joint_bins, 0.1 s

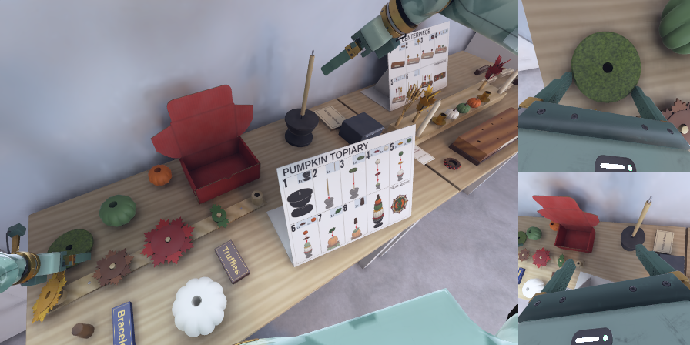R joints 89 61 -76 84 -104 72 -34, 599 -346 1211, 53 36 -76, 57 -82 0, 110. L joints 40 55 -75 67 72 -29 -161, 487 439 800, 46 -6 -89, -14 -99 0, 108. Torso joints 443. Base. Head -15 50. Camera 109 -20 1476, 61 -16 -77, -26 -97 0

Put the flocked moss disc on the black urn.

128 128 128 128 128 128 128 254 130 131 129 134 128 123 132 225 128 128 128 128 128 128
